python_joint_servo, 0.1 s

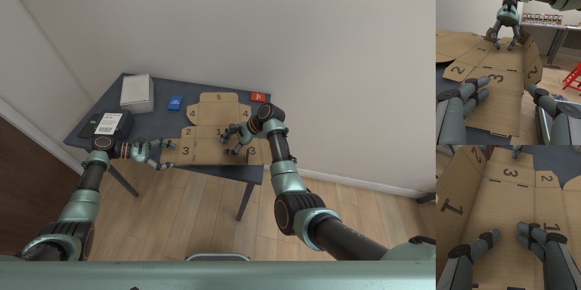R joints 28 -7 68 32 -93 -6, 567 -33 803, 2 62 -78, 98 16 14, 28, tips 0 -23 146, 12 22 147, -12 22 147. L joints 16 20 66 87 -88 -6, 518 184 810, 12 -92 -38, -99 -13 -1, 65, tips 0 42 146, 12 -40 147, -12 -40 146. Torso joints 694. Base. Head 0 55. Camera 122 0 1445, 57 0 -82, 0 -100 0
right.servo_j([0.495, -0.129, 1.195, 0.554, -1.621, -0.103])
right.gripper.move(0.028)
right.move_thumb(0.000, -0.023, 0.146)
right.move_index(0.012, 0.022, 0.147)
right.move_middle(-0.012, 0.022, 0.147)
left.servo_j([0.284, 0.345, 1.154, 1.515, -1.535, -0.109])
left.gripper.move(0.065)
left.move_thumb(0.000, 0.042, 0.146)
left.move_index(0.012, -0.040, 0.147)
left.move_middle(-0.012, -0.040, 0.146)
torso.move(0.694)
base.move(0.000, 0.000, 0.000)
head.move(-0.001, 0.960)

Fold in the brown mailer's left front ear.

right.servo_j([0.494, -0.129, 1.164, 0.550, -1.598, -0.114])
right.gripper.move(0.033)
right.move_thumb(0.000, -0.026, 0.147)
right.move_index(0.012, 0.022, 0.146)
right.move_middle(-0.012, 0.025, 0.148)
left.servo_j([0.150, 0.374, 1.316, 1.567, -1.461, -0.053])
left.move_thumb(0.000, 0.042, 0.145)
left.move_middle(-0.012, -0.040, 0.147)
head.move(0.000, 0.960)
